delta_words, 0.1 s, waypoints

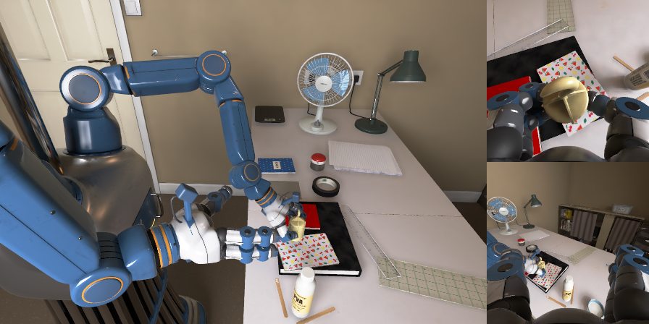R -3 346 344, 86 7 50, 50 -4 -86, 115, tips 0 -72 116, 15 70 117, -15 70 117. L 150 627 580, 67 70 -23, -32 0 -95, 37, tips 0 30 107, 15 -29 109, -16 -30 110. Camera 1477, 0 56 83, 100 0 0

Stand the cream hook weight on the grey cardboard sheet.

R left 1 L up 10 away 80 ccw 10 close 14t500486492i501513494m501514493
